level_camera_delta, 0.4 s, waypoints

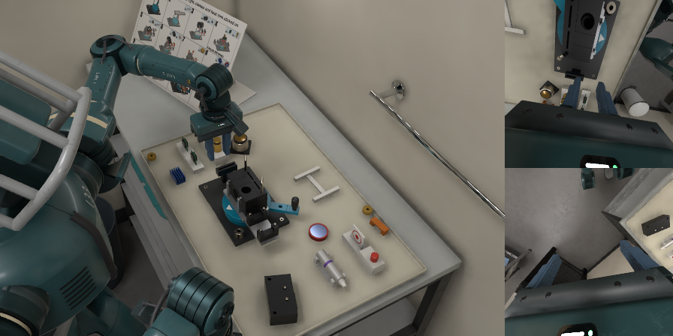R -58 767 325, 0 100 0, 12 0 99, 110. L -79 919 932, 0 100 0, -88 0 -47, 30. Base. Camera 1935, 0 72 69, 100 0 0

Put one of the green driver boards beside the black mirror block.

R500500500500500500500 L430562599500500501500 B500500500
